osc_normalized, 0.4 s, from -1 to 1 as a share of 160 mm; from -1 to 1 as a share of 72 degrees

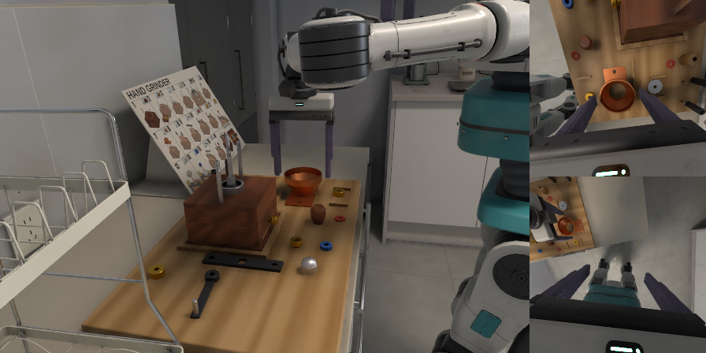R 305 7 347, 0 0 -100, 0 -100 0, 128. L 404 272 79, 0 0 -100, 93 36 0, 100. Base. Camera -36 998 415, 56 -74 -38, -81 -58 -5

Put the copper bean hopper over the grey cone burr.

[0.000, 0.000, 0.000, 0.000, 0.000, 0.000, -1.00, 0.000, 0.003, -0.040, 0.000, 0.000, 0.000, -0.57, 0.000, 0.000, 0.000]
